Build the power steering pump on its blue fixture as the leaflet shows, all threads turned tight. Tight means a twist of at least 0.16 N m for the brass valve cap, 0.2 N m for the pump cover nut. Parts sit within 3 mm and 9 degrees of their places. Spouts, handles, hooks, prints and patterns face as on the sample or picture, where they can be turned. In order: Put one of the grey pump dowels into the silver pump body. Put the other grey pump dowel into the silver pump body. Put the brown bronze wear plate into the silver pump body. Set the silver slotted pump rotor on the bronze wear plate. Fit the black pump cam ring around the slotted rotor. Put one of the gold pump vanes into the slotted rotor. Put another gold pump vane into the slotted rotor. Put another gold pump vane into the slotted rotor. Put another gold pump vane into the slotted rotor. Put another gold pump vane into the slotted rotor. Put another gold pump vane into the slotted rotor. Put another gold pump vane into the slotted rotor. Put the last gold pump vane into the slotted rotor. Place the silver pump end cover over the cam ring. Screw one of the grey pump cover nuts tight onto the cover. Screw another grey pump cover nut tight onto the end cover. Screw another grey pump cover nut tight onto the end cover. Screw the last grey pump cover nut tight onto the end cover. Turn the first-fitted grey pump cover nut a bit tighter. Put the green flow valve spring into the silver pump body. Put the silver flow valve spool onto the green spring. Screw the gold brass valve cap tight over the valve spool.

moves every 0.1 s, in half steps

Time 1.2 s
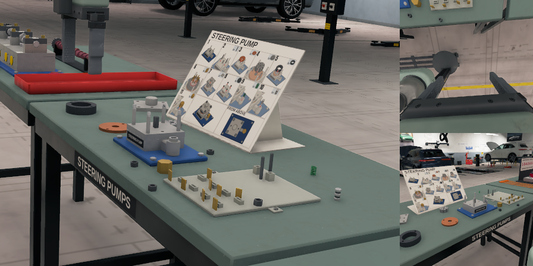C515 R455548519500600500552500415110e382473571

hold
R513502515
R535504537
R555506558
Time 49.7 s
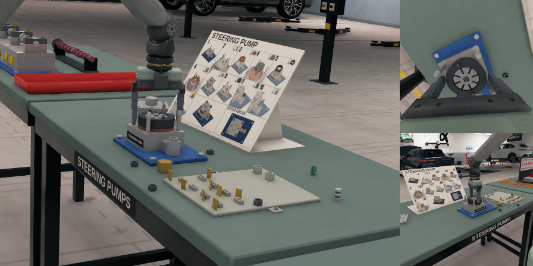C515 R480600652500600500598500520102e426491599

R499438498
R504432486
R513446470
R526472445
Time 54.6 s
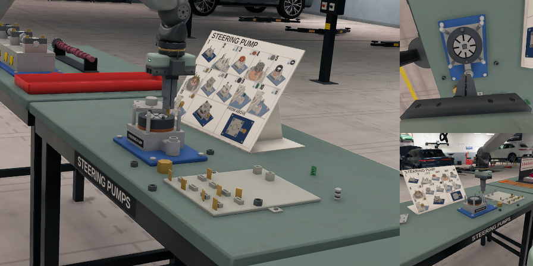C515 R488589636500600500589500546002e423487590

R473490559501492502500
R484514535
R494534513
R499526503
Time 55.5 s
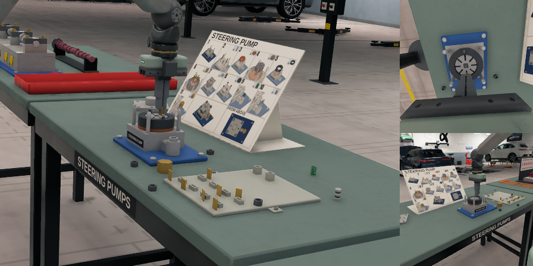C515 R482592647500600500587500550002e424489594

R502508499
R500512500
R500512500
R500510500
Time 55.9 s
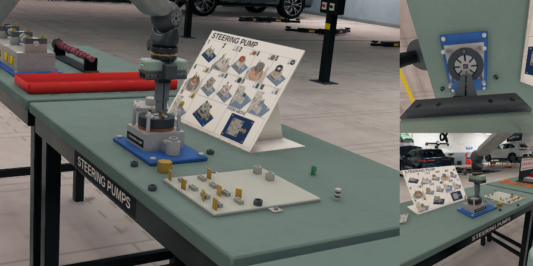C515 R483594647500600500586500551002e425489594

R500510500
R500510500
R500510500
R500510500
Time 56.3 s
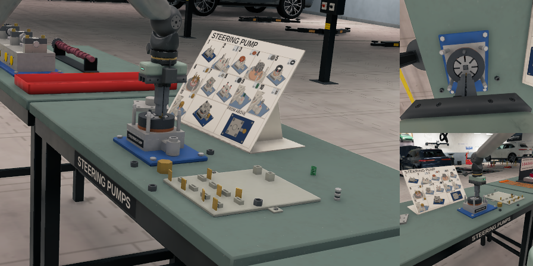C515 R483596647500600500586500551002e426490594

R500510500
hold
hold
hold
R500500500500500500513
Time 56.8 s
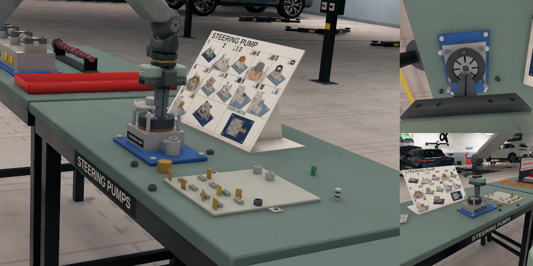C515 R483597647500600500586500551002e426490595

hold
hold
hold
hold
hold
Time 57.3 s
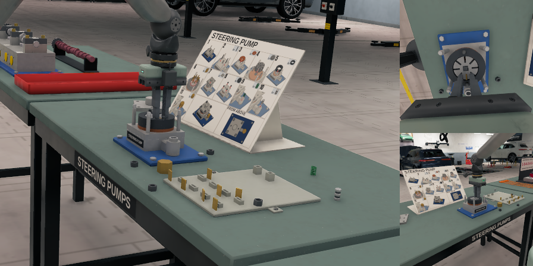C515 R483597647500600500586500551015e426490595

R500474500
R501452496
R504458473
R509480451501502502500
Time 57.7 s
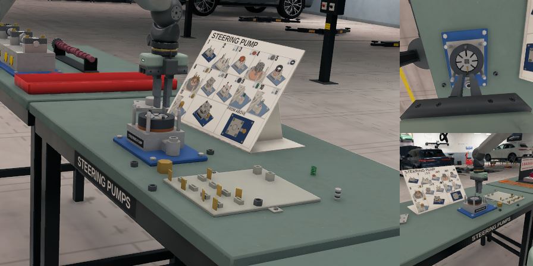C515 R483590645501600500586499551015e423488592

R512502429501504502500
R513516413500506500500
R515522406500506500500
R515524406500504500500
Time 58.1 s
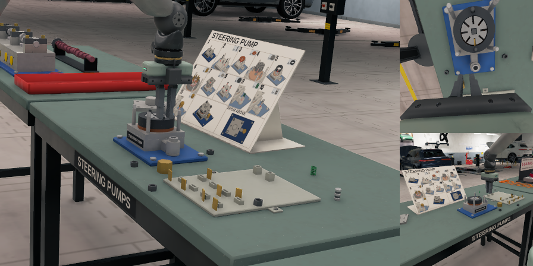C515 R487593624500600501588500547015e422486585

R515524406500504500500
R515524406500506500500
R515524406498506501500
R516524408498506501500
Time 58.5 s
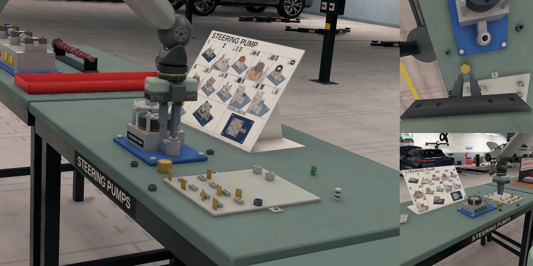C515 R490598603500600500590500543015e422486577

R514526409
R513532413500504500500
R508540436500506500500
R505544465
